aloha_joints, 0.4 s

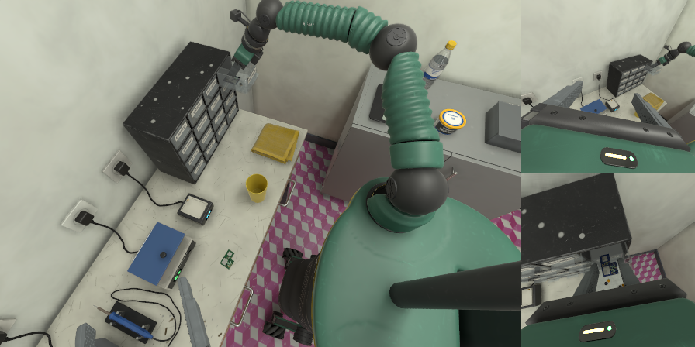R joints 74 66 75 70 118 -54 -2, 612 -552 268, 51 -5 -86, -10 -100 0, 43. L joints 23 -17 -5 125 68 66 74, 448 156 523, 66 -62 -43, -72 -69 -10, 110. Torso joints 691. Base. Camera 294 99 884, 16 -43 -89, -95 -30 -3
[0.408, -0.301, -0.094, 2.188, 1.193, 1.153, 1.286, 1.00, 1.286, 1.160, 1.312, 1.228, 2.066, -0.947, -0.042, 0.39, 0.691, 0.000, 0.000, 0.000]

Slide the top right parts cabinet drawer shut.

[0.408, -0.303, -0.094, 2.189, 1.192, 1.153, 1.286, 1.00, 1.431, 1.039, 1.417, 1.341, 2.143, -1.025, -0.042, 0.02, 0.691, 0.000, 0.000, 0.000]
